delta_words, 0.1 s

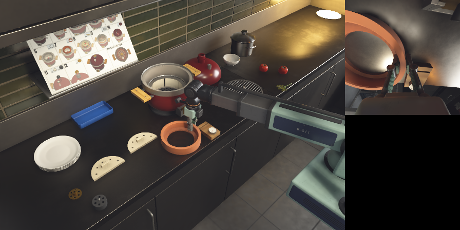R 96 1003 1074, 0 100 0, 62 0 78, 15. Base. Camera 1028, 0 65 76, 100 0 0

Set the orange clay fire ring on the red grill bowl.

R up 4 tipaway 0 close 15
